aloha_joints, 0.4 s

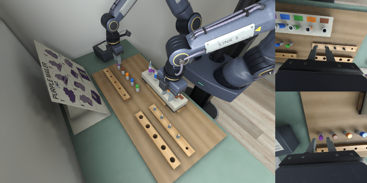R joints 7 29 -8 93 -19 55 0, 480 -337 84, 0 0 -100, 6 100 0, 36. L joints -24 34 1 92 -21 63 33, 463 57 144, 0 0 -100, 6 100 0, 30. Torso joints 466. Camera 742 253 611, -33 -50 -80, -80 59 -4
[-0.423, 0.601, 0.017, 1.610, -0.365, 1.108, 0.567, 0.27, 0.122, 0.510, -0.140, 1.617, -0.333, 0.960, 0.004, 0.33, 0.466]

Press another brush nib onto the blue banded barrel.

[-0.192, 0.597, 0.000, 1.591, -0.399, 1.053, 0.346, 0.27, 0.122, 0.509, -0.140, 1.617, -0.334, 0.962, 0.004, 0.33, 0.466]
